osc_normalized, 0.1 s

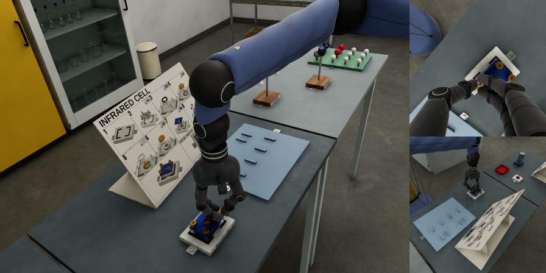R 795 229 55, 0 0 -100, 82 58 0, 0, tips 0 -11 176, 15 8 177, -15 11 179. Camera 491 718 684, 46 -69 -57, -86 -49 -10

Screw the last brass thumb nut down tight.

[0.000, 0.004, 0.002, 0.001, 0.002, -0.230, 1.00, 0.000, 0.000, 0.000, 0.000, 0.000, 0.000, 0.000, 0.000, 0.000]
